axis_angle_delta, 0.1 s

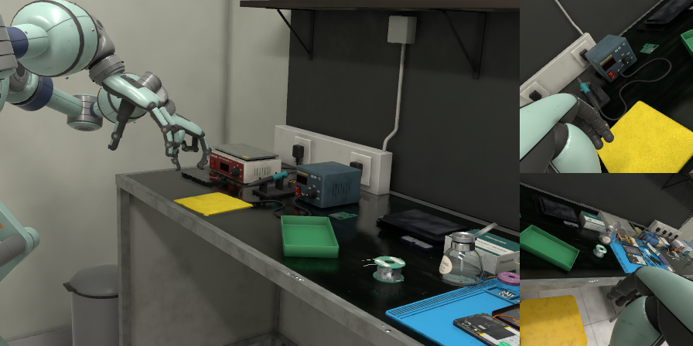R 482 15 227, 0 0 -100, 100 0 0, 96, tips 15 -12 123, 21 106 124, 4 106 125, -13 107 122. L 444 420 102, 2 1 -100, -80 -59 -2, 45, tips 15 -16 124, 24 -76 126, 6 -77 125, -10 -40 66. Camera 911 -1066 460, -18 95 -23, 98 20 4

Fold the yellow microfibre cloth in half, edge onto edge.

right position: 0.0 0.0 0.0
left position: 2.1 -0.8 -1.5; rotation: -0.04 0.07 1.00 9.0; gripper: 4.5; thumb: 0.0 -0.1 0.0; index: 0.0 -0.1 0.0; middle: 0.1 0.0 0.0; ring: 0.0 0.0 0.0
